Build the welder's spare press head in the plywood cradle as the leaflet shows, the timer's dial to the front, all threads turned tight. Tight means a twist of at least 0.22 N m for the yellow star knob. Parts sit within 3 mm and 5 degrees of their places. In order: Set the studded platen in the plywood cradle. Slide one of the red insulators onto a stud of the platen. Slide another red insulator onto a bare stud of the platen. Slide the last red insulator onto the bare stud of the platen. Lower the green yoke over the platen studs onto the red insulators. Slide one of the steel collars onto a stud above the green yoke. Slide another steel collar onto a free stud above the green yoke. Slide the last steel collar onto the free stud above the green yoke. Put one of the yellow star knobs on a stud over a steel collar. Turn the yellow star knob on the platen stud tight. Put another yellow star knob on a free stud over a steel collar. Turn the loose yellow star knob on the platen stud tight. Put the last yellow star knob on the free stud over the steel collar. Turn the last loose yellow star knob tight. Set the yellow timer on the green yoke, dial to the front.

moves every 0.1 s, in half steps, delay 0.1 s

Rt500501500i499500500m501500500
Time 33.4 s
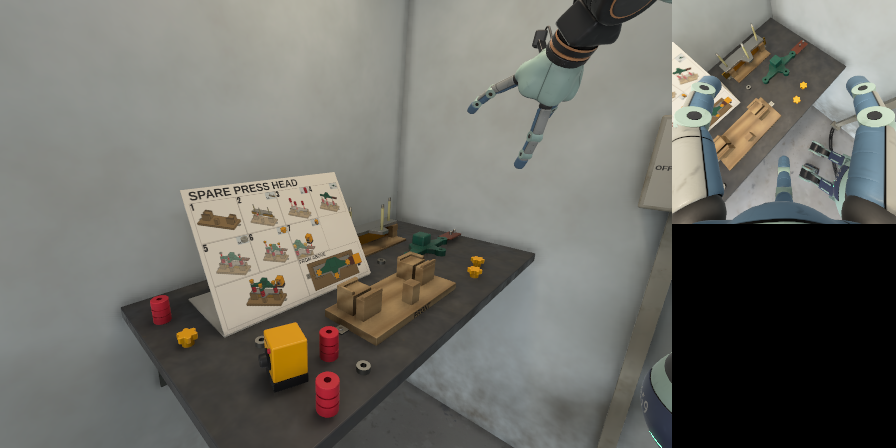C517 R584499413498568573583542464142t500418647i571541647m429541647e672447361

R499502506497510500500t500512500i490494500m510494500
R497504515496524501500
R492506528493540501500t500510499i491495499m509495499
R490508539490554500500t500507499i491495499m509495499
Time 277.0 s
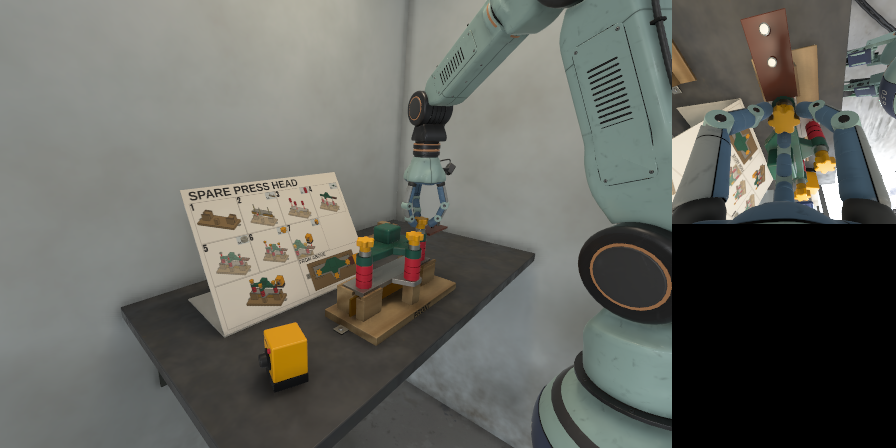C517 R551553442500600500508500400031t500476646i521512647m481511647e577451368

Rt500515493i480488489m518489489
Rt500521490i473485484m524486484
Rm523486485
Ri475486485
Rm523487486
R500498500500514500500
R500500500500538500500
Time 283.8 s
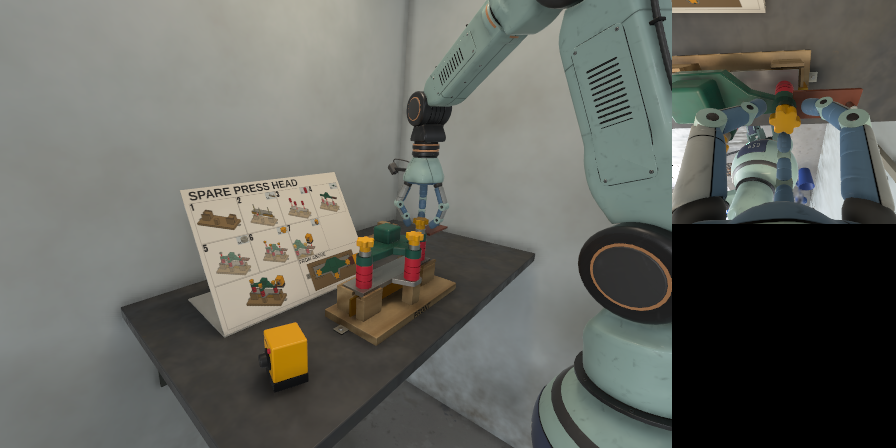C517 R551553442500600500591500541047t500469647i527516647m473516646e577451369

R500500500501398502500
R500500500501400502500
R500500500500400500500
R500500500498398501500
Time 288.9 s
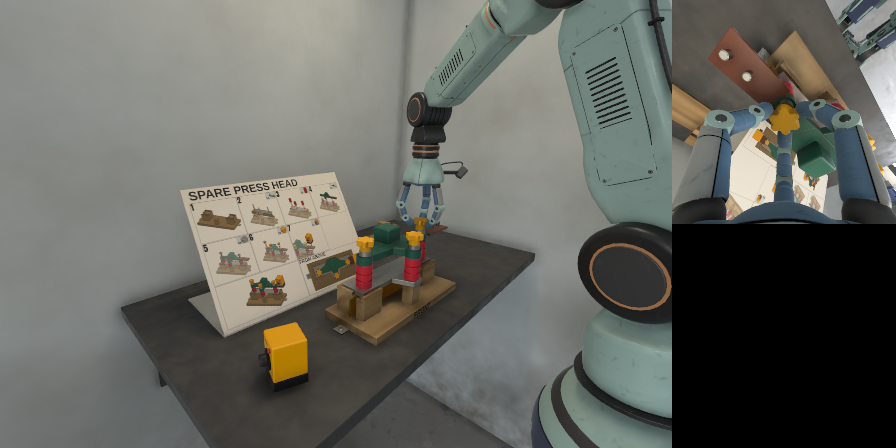C517 R551554442500600500439500420030t500477646i521512646m481512646e577451369

R500498497500602500500
R500498497500602500500
R499498498500602500500
R499498498500602500500
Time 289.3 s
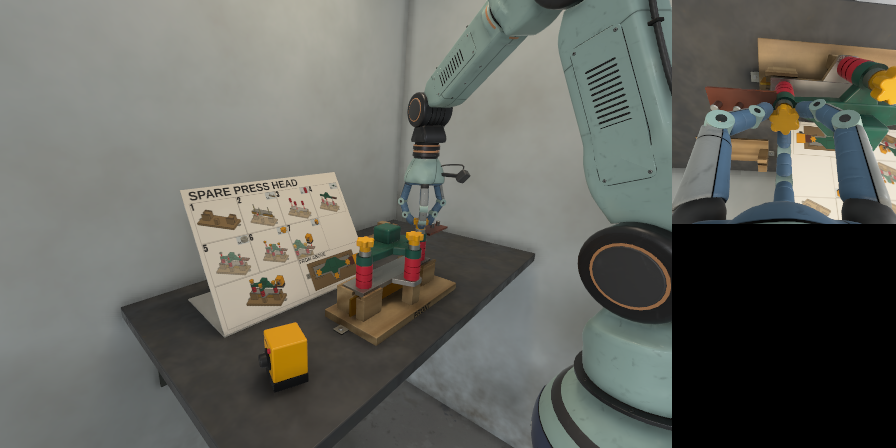C517 R551554442500600500401500483030t500477646i521511646m481511646e577451369

R497498497500604500500
R497498497500602500500
R497498497500602500500i467481477
R497498497500604500500
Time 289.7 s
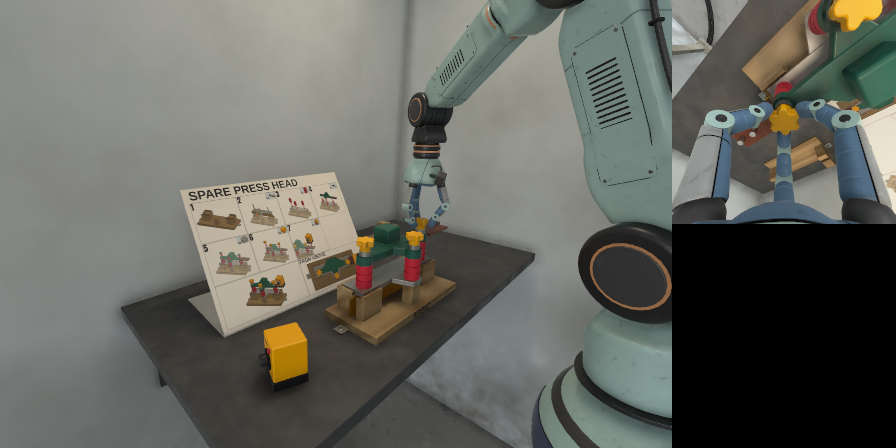C517 R551554442500600500417500556030t500477646i521512646m481511646e577451369

R496498498500602500500
R497498500500602500500
R497498500500600500500
R497498500502600499500
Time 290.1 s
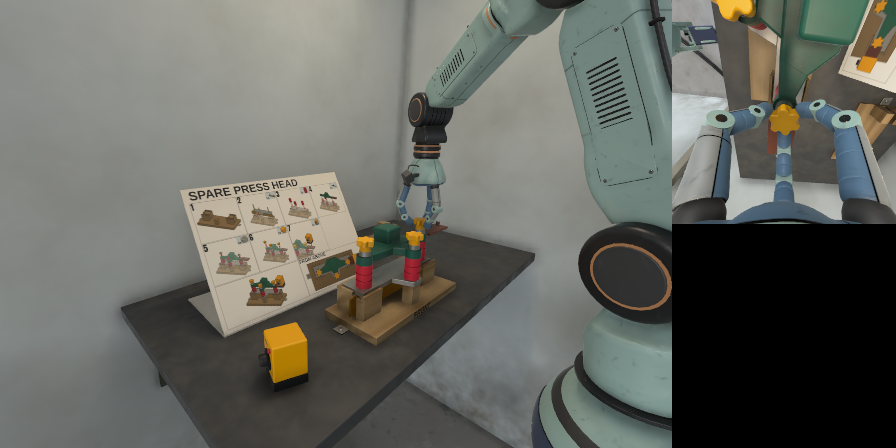C517 R551554442500600500480500598030t500477646i521512646m481511646e577451369

R497498500502602499500
R496498501500602500500
R496498501500602500500
R497498500500602500500
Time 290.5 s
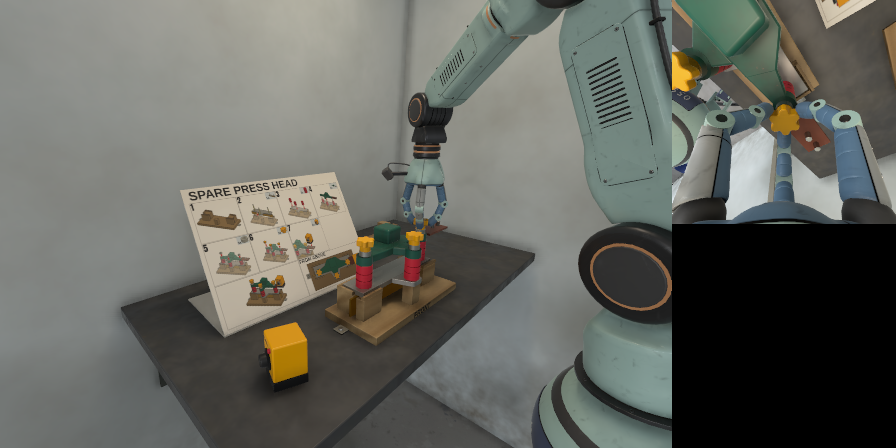C517 R551554442500600500553500585030t500477646i521512646m481511646e577451369

R497498500502604499500
R497498503502602499500
R498498501500600500500
R498498501500600500500
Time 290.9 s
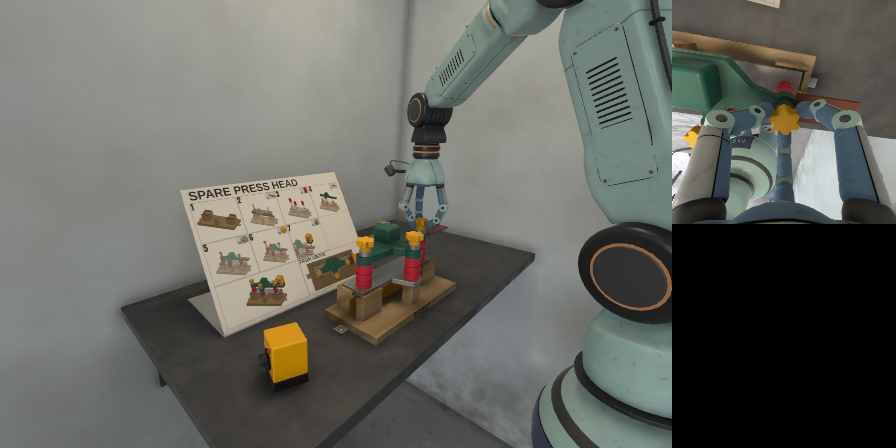C517 R551554442500600500597500525030t500478646i521512646m481512646e577451369

R498498501502602499500
R498498501502600499500
R498498501500602500500
R500498500500590500500
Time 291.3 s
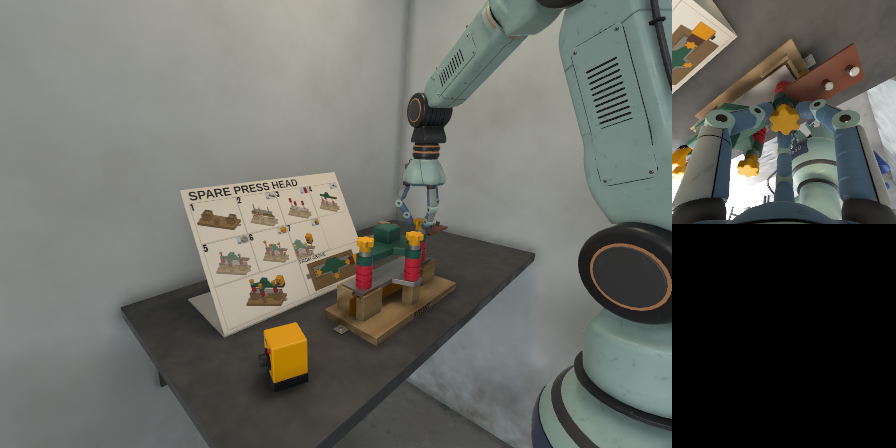C517 R551554442500600500587500451030t500478646i521512646m481512646e577451369

R500498500500570500500
R500498500500544500500m530480477
R500498500500520500500
hold
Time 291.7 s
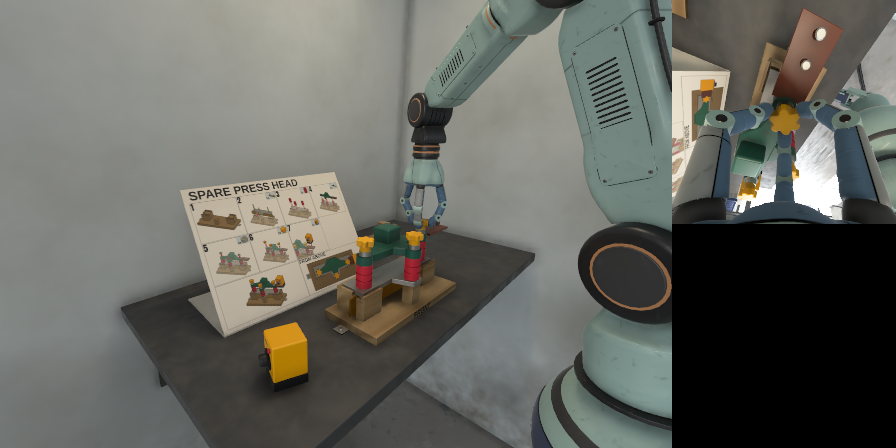C517 R551554442500600500557501418030t500477646i521512646m481511646e577451369

hold
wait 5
R500496500t500515494i482489491m517488491
Rt500501500i499500500m501500500
Rt500498500i502501500m498501500
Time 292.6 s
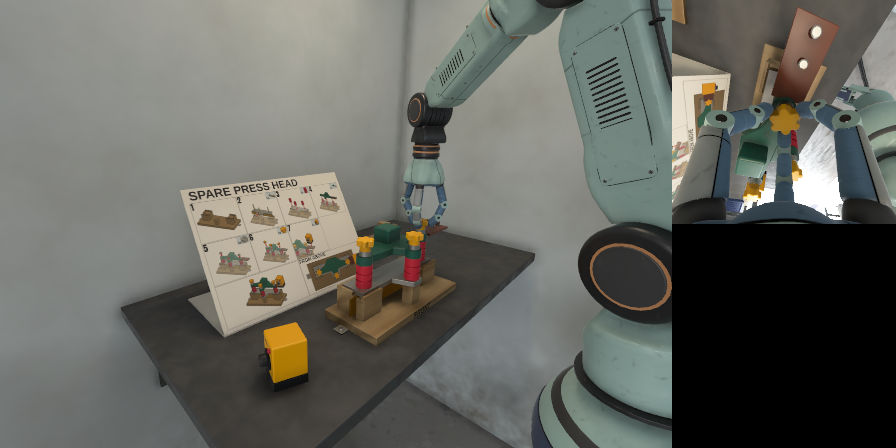C517 R551554442500600500557501418032t500476647i522512646m480512646e577451369

Rt500496500i503502500m497502500
Rt500493499i505503499m494503499
Ri505503500m494503500
Rt500496500i503502500
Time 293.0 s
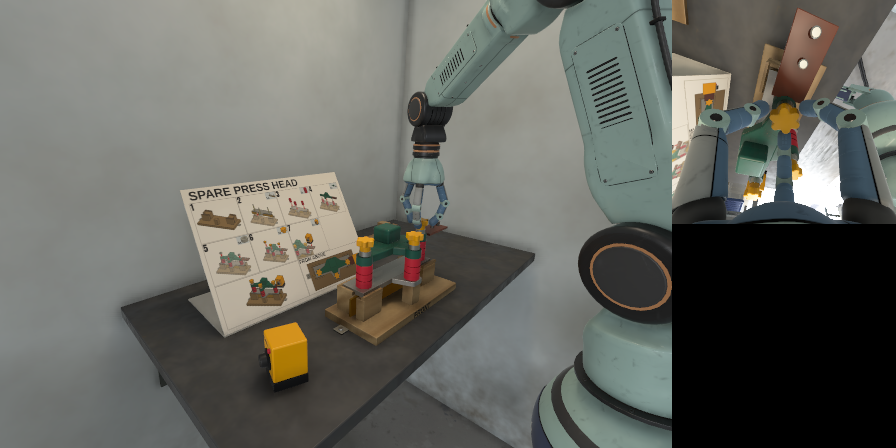C517 R551553442500600500556501417044t500470646i527515646m475515646e577451369

hold
R500502500500486500500
R500502500500460500500
R500500500500434500500
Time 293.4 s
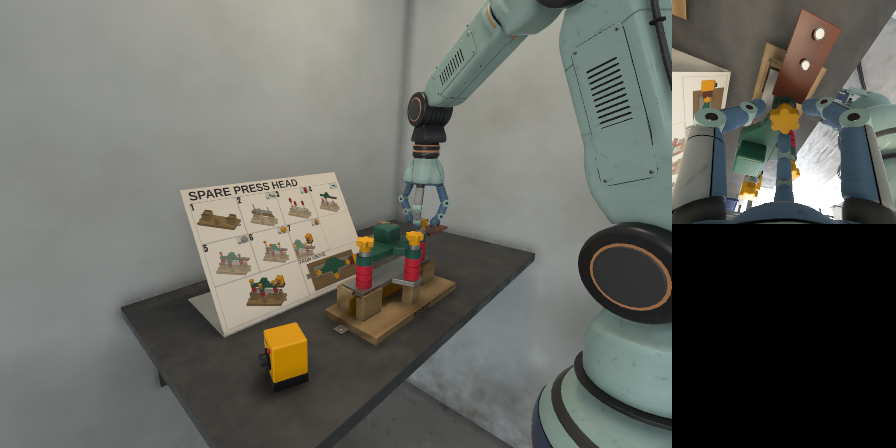C517 R551554442500600500567501426048t500468647i528516646m473516646e577451369

R500500500500410500500
R500500500500398500500
R500500500498394501500
R500500500498396501500
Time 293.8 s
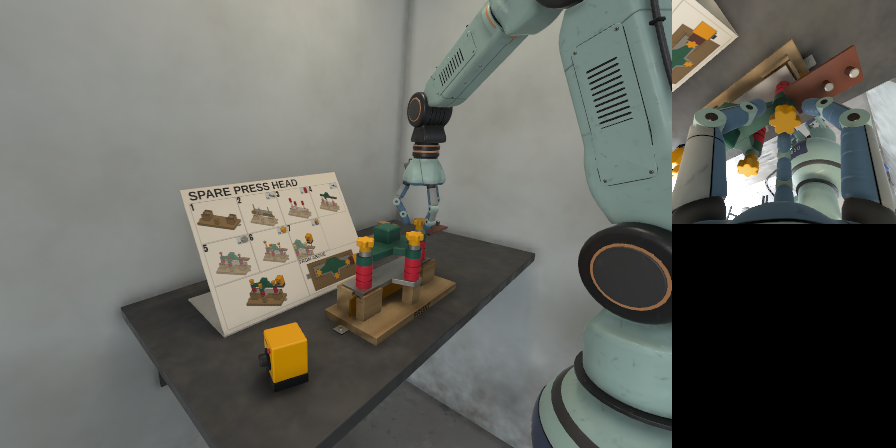C517 R551553442500600500599500488048t500468647i528516646m473516646e577451369

R500500500500394500500
R500500500500394500500
R500500500500394500500
R500500500498394501500
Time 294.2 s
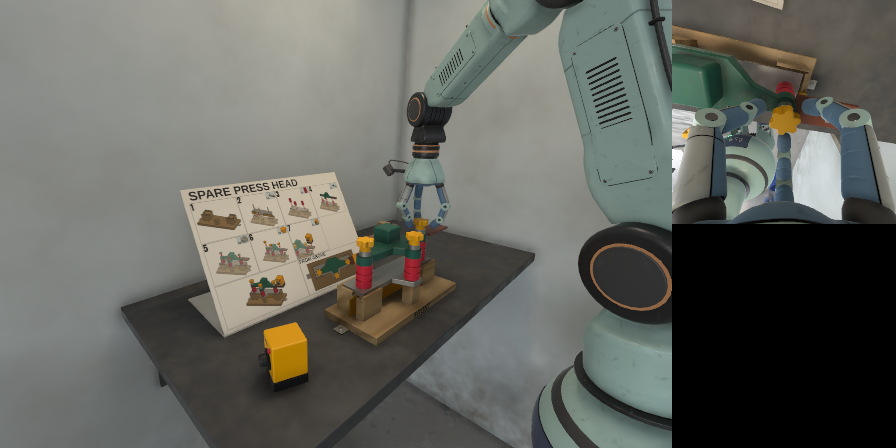C517 R551554442500600500578500563048t500468647i528516646m473516646e577451369

R500500500498394501500
R500500500500394500500
R502500499500396500500
R500500500498396501500
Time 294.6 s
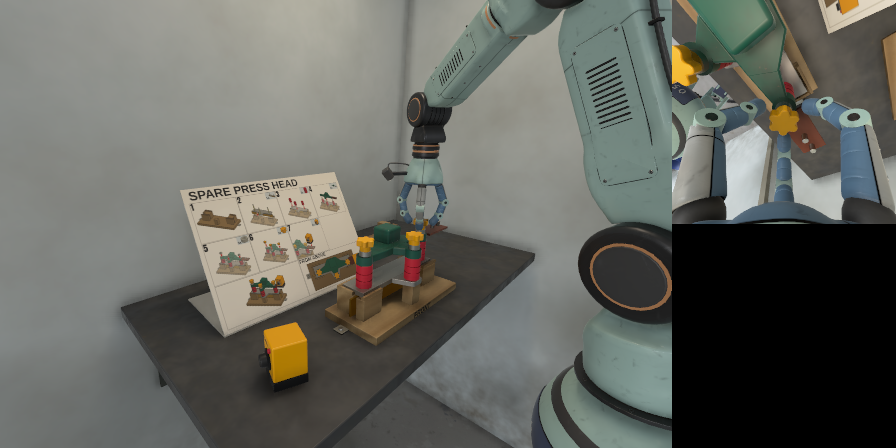C517 R551554442500600500511500599048t500468647i528516646m473516646e577451369

R500500500498394501500
R500500500500392500500
R500500500500394500500
R500500500500394500500
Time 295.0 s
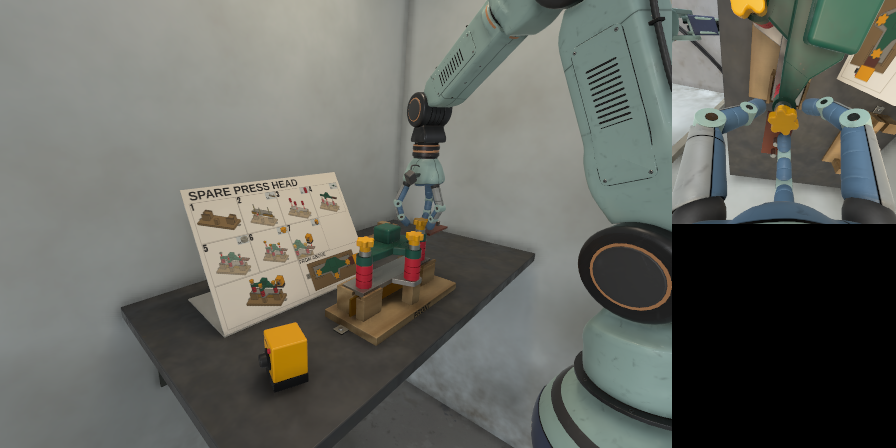C517 R551553442500600500436500577048t500468647i528516646m473516646e577451369

R500500500498394501500
R500500500498396501500
R500500500500396500500
R500500500500396500500
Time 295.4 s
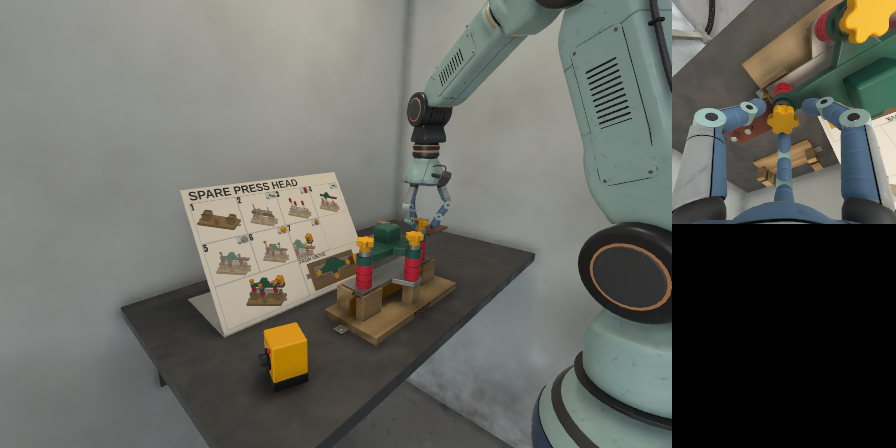C517 R551554442500600500400500509048t500468647i528516646m473516646e577451369

R500500500500394500500
R500500500498404501500
R500500500498428501500
R500500500500456500500
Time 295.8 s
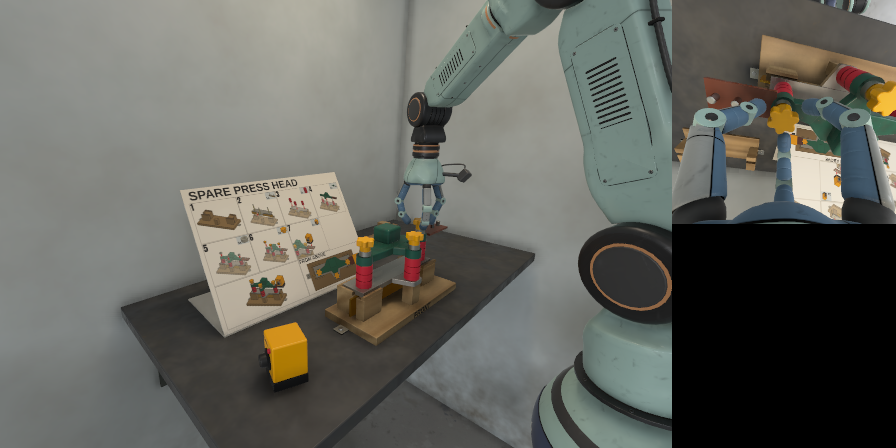C517 R551554442500600500417500444048t500468647i528516646m473516646e577451369

R500500500500480500500
hold
hold
hold
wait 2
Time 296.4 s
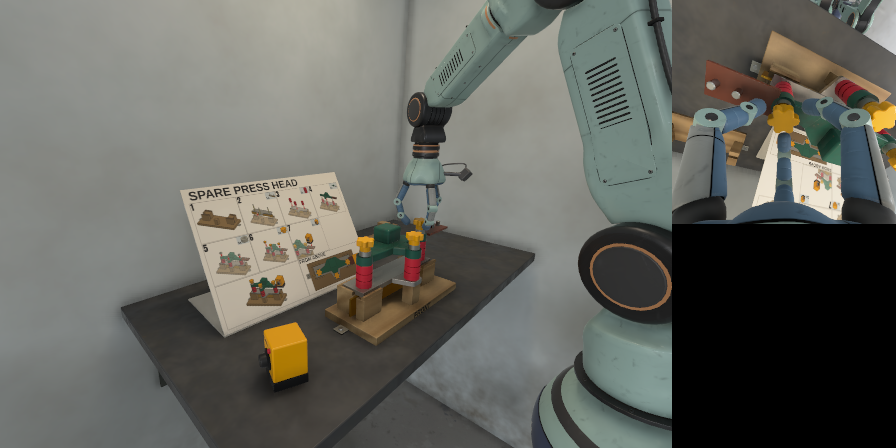C517 R551554442500600500423500437048t500468647i528516646m473516646e577451369

R500502500
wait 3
Rt500505500i496498500m504498500
R500500503
Rt500505500m504498500
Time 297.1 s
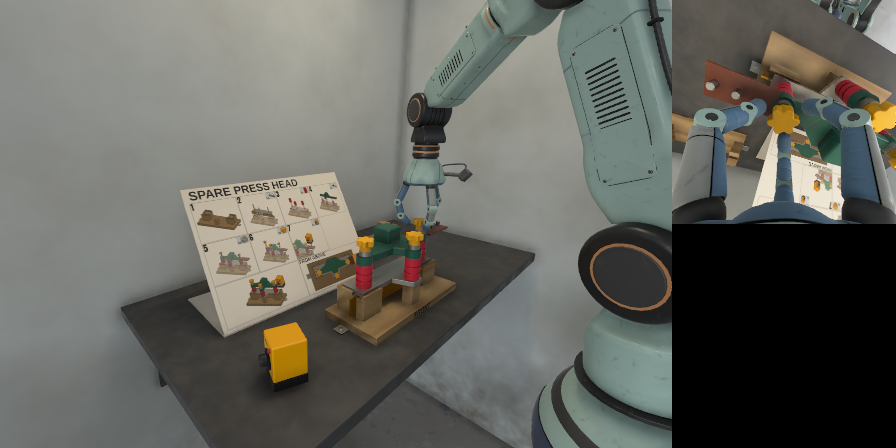C517 R551554442500600500423500437043t500471647i526515646m475515646e577451369

R500500500500506500500t500505500i496498500m504498500
R500500500500528500500t500505500i496498500m503498500
R500500500502554499500t500505500i496498500m503498500
R500500500502580499500t500499500i496498500m503498500
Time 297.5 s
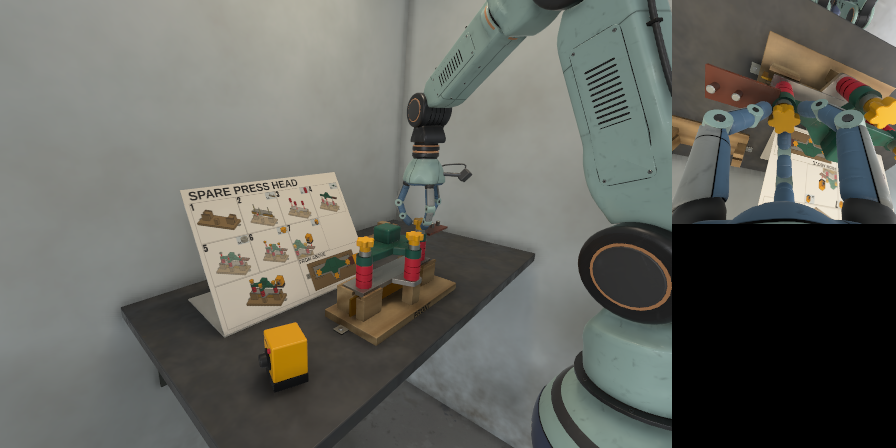C517 R551554442500600500414500449034t500476647i522513646m479513646e577451369

R499500498500598500500i500501500m503498500
R499500498500606500500t500499499m501499500
R500500500500608500500t500514495i487493494m512493494
R500500500500608500500t500525489i474485485m524485485
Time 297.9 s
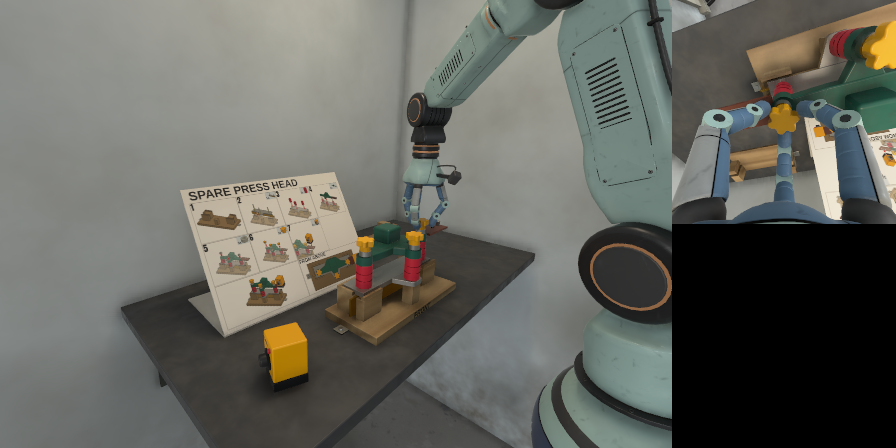C517 R551554442500600500402500519034t500474647i522513647m480512647e577451369

R500500500502608499500t500532483i466480476m532480476
R498500501502606499500i468480477
R497500500500608500500i469479477m531480477
R500498500500610500500
